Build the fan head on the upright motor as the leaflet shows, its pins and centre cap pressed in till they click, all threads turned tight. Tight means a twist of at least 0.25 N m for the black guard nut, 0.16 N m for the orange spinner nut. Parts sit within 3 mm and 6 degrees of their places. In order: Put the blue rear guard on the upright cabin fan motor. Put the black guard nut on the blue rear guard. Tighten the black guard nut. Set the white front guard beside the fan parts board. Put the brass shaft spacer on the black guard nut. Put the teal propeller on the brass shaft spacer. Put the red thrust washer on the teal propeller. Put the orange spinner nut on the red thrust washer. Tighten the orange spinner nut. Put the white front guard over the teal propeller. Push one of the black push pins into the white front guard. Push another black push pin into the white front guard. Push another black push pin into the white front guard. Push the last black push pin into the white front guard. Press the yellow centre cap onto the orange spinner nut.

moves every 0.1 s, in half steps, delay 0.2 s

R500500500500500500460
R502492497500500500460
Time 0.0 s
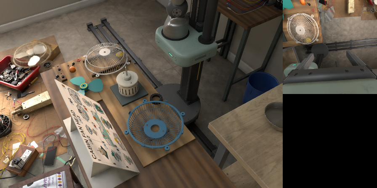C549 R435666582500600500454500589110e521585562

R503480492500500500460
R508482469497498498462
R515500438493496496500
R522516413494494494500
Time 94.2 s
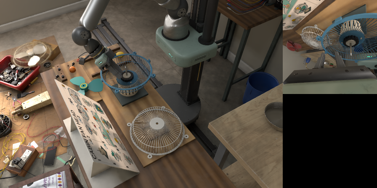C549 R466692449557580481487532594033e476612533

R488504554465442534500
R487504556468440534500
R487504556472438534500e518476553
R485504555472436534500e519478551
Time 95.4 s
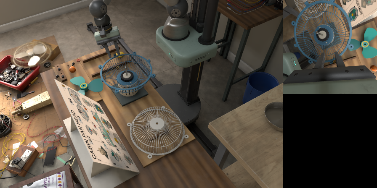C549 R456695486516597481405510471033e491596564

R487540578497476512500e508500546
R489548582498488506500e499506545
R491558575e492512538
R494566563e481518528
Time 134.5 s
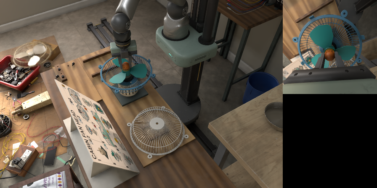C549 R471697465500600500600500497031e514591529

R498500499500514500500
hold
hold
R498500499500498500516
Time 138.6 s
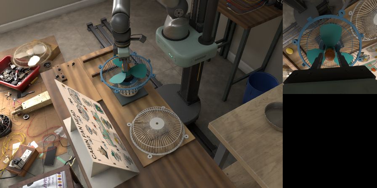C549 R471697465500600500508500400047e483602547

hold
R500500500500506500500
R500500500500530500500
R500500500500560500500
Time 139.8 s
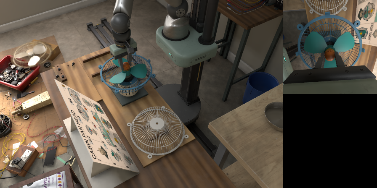C549 R471697465500600500405500468032e498595540

R497500501500610500500
R497500501500608500500
R497500501500608500500
R497500501500610500500
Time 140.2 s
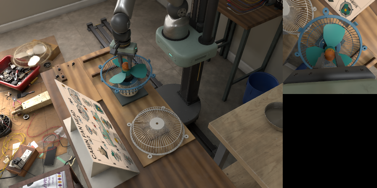C549 R471697465500600500408500539032e502593538

R497500501500610500500
R497500501500608500500
R497500501500608500500e512498493
R496500502500608500500
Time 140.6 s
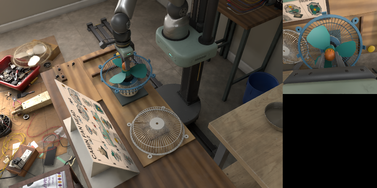C549 R471697465500600500476500597032e507592534

R496500502500610500500
R499500502502610501500
R499500502502608501500
R499500502500608500500
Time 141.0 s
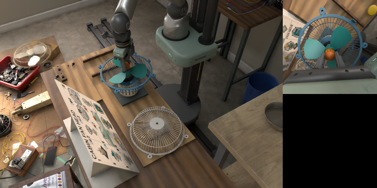C549 R471697465500600500555500583032e510591532

R499500502500608500500
R499500502502606501500
R499500502500592500500
R499500502500574500500
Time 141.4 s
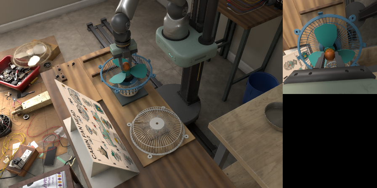C549 R471697465500600500599500516032e514591530

R499500502502542501500
R499500502500514500500
hold
hold
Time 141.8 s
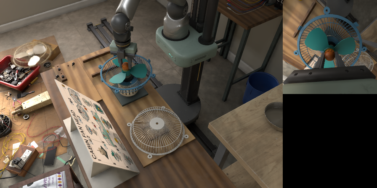C549 R471697465500600500596500472032e515591529

R499500502500500500515
hold
hold
hold
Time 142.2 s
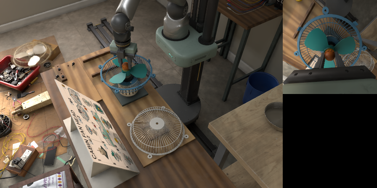C549 R471697465500600499596500471033e515591529

R502500501502494501500
R500500500502468501500
R501500498500440500500
R500500500501416498500e483502511
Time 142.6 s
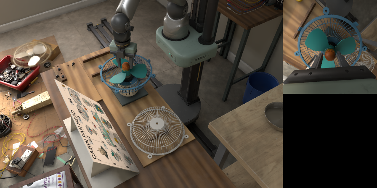C549 R471697465500600500596500473047e515591529

R500500500501400498500
R498500499500392500500
R500500500500392500500
R500500500500392500500
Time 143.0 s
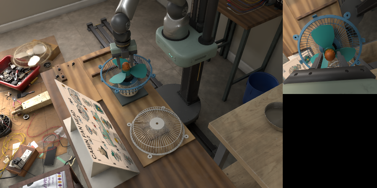C549 R471697465500600500591500541047e512591531

R500502500500392500500
R500502500500390500500
R500500500501390498500
R500500500501392498500e478504514
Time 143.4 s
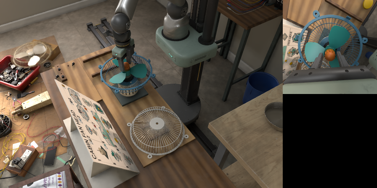C549 R471697465499600500532500595047e509592533

R500500500500392500500
R499500502500392500500
R500500500500392500500
R500500500500392500500
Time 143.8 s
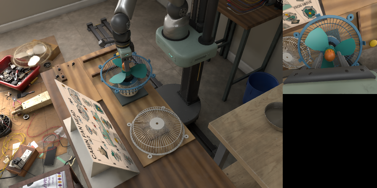C549 R471697465500600500452500588047e505593536

R500500500500390500500
R500500500500390500500e472508517
R500500500500392500500
R500500500500392500500
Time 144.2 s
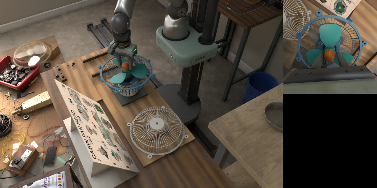C549 R471697465500600500406500534047e502593538

R500500500500392500500
R499500502500392500500
R500500500500392500500e463518519
R500502500500392500500
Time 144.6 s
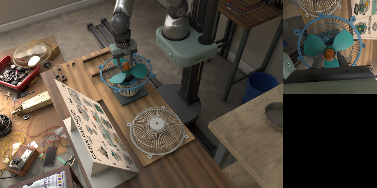C549 R471697465500600500416500445047e494596542

R500502500500394500500
R500500500500408500500
R500500500500428500500
R500500500500458500500
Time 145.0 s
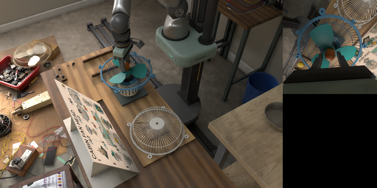C549 R471697465500600500482500402047e486601546

R500500500
R501500498500498500500
hold
R500500500500500500460
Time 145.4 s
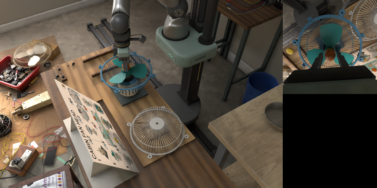C549 R471697465500600500508500400047e484602547

R500500500500500500460
R500500500500502500460
R500500500500502500490
R500500500500504500490
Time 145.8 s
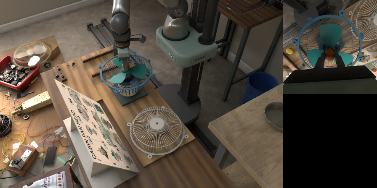C549 R471697465500600500508500400031e484602547

R499500502500530500490
R499500502500560500500
R501500503500584500500e528482487
R502500501500600500500
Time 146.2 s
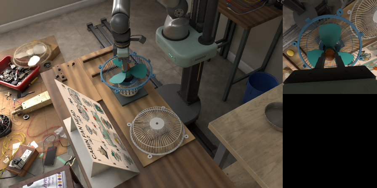C549 R471697465500600500492500400031e486600546

R502500501500608500500
R500500500500608500500
R500500500500608500500
R500500500500610500500
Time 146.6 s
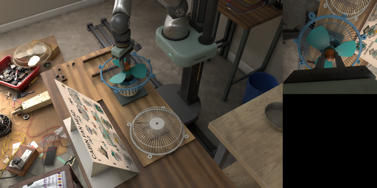C549 R471697465500600500426500433031e494596542

R500500500500610500500
R500500500500608500500e522492488
R500500500500608500500
R500500500500608500500
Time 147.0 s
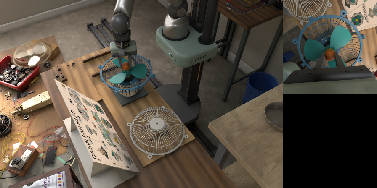C549 R471697465500600500400500499031e499594539

R500500500500610500500
R498500499500610500500
R498500499500608500500
R498500499500608500500
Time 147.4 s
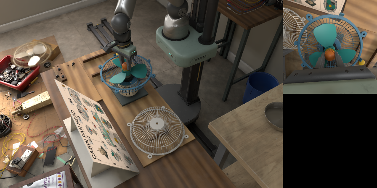C549 R471697465500600500440500580031e505592535

R498500499500608500500
R498500499500608500500
R497500501500610500500
R497500501500610500500e509500494
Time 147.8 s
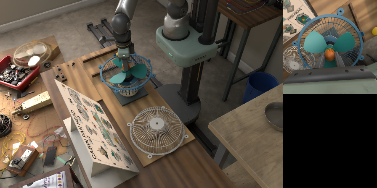C549 R471697465500600500517500599031e509591532

R497500501500608500500
R497500501500608500500
R497500501500610500500
R499500502500606500500
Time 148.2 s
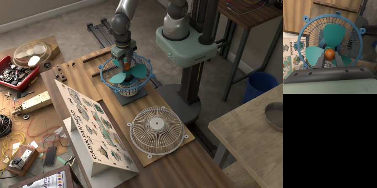C549 R471697465500600500584500554031e512591531

R499500502500592500500
R499500502500574500500
R499500502500542500500
R499500502500514500500
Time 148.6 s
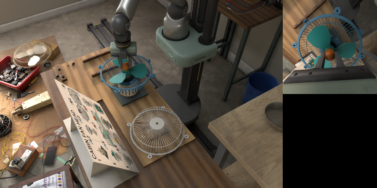C549 R471697465500600500599500483031e514591529

hold
hold
R499500502500498500516
hold
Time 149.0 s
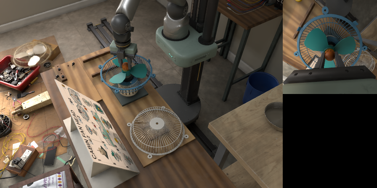C549 R471697465500600500596500471031e515591528

hold
hold
R500500500500496500500
R500500500500470500500
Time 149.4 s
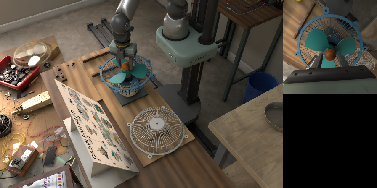C549 R471697465500600500596500471047e515591529

R500500500500440500500
R500500500500416500500
R500500500500400500500
R500500500500394500500
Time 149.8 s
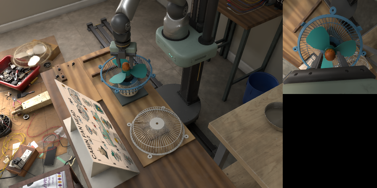C549 R471697465500600500600500502047e513591529

R500500500500390500500e479502513
R502500501501390498500
R500500500500392500500
R501500498500392500500
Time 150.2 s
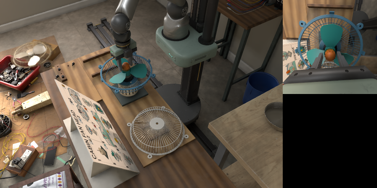C549 R471697465500600500567500574047e510591532

R500500500500392500500
R499500502500392500500
R500500500500392500500
R500500500500392500500
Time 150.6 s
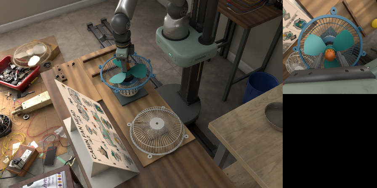C549 R471697465500600500492500600047e507592534

R500500500500390500500e476506515
R500500500500390500500
R500500500500392500500
R500500500502392501500
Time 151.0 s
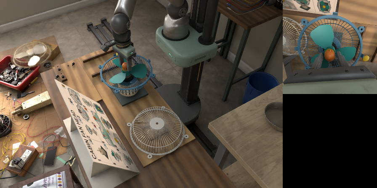C549 R471697465500600500421500561047e502593537

R500500500500392500500
R500500500500392500500
R500500500500392500500e468512519
R502500501500392500500
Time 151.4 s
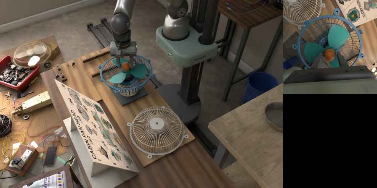C549 R471697465500600500400500494047e499594539

R499500502500392500500
R500500500500390500500
R500502500500394500500
R500500500500408500500e463522519
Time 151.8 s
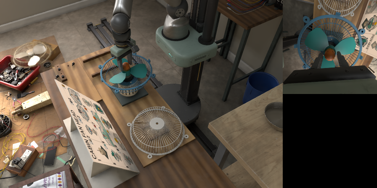C549 R471697465500600500445500417047e490598544

R500500500500426500500
R498500499500458500500
R500500500
hold
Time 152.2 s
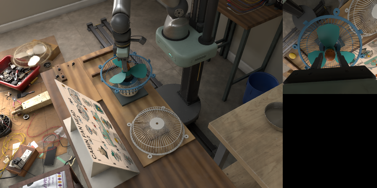C549 R471697465500600500505500400047e483602547

hold
R500500500500500500460
R500500500500500500460
R500500500500500500460
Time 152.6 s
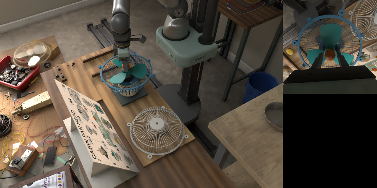C549 R471697465500600500507500400047e484602547

R500500500500500500490
R500500500500506500490
R500500500500530500490
R500500500500558500500
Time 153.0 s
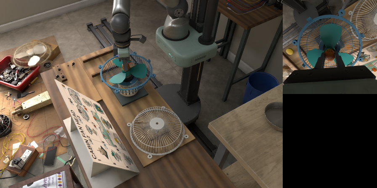C549 R471697465500600500506500400032e484602547

R500500500500584500500
R500500500500602500500
R500500500500608500500
R500500500500608500500
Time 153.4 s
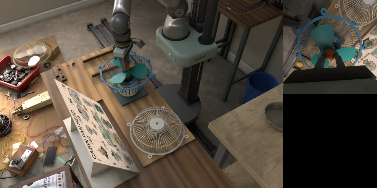C549 R471697465500600500449500414032e490598544

R500500500500608500500e527488484
R500500500500608500500
R500500500500608500500
R500500500500608500500
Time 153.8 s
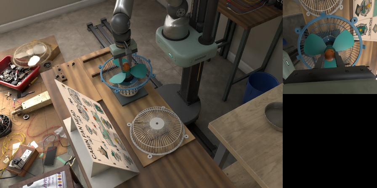C549 R471697465500600500402500479032e497595540

R500500500500608500500
R500500500500608500500
R498500499500610500500
R498500499500610500500
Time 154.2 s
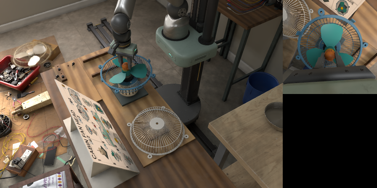C549 R471697465500600500418500557032e503593536

R498500499500608500500
R498500499500608500500
R497500501500608500500e512498493
R497500501500608500500
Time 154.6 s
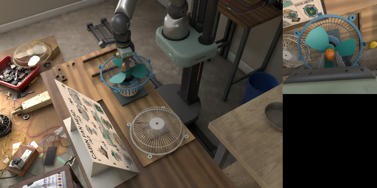C549 R471697465500600500487500599032e508592533

R497500501500610500500
R499500502500610500500
R499500502500608500500
R499500502500608500500
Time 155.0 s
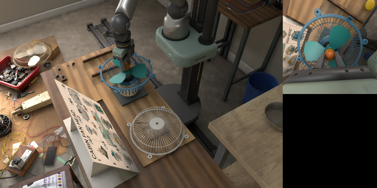C549 R471697465500600500564500577032e511591532

R499500502500608500500
R499500502500606500500
R499500502500592500500
R499500502500574500500
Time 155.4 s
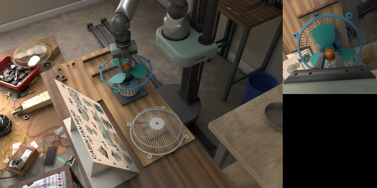C549 R471697465500600500600500507032e514591529

R499500502500542500500
R499500502500514500500
hold
hold
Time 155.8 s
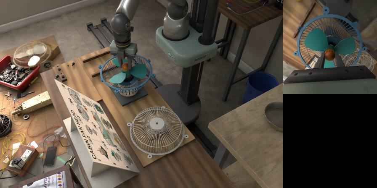C549 R471697465500600500596500472032e515591528

R499500502500500500515
hold
hold
hold
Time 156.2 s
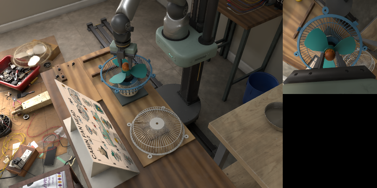C549 R471697465500600500596500471047e515591528

R503500499500482500500
R502500501500454500500
R500500500500428500500e484500509
R500500500500406500500
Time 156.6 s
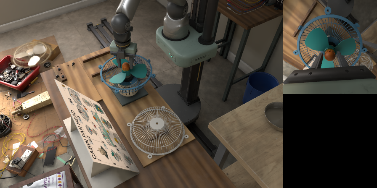C549 R471697465500600500599500487047e515591529

R500500500500394500500
R500502500500392500500
R500502500500392500500
R500500500502392501500
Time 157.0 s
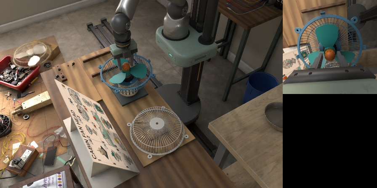C549 R471697465500600500581500559047e511591531

R500500500502392501500
R500500500500392500500
R500500500501390498500
R500500500500390500500e477506513
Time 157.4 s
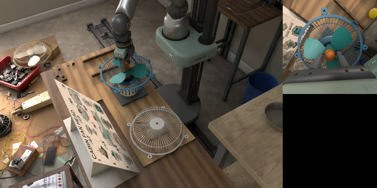C549 R471697465500600500512500599047e509591533

R498500499500392500500
R499500502500392500500
R501500498500392500500
R500500500500392500500
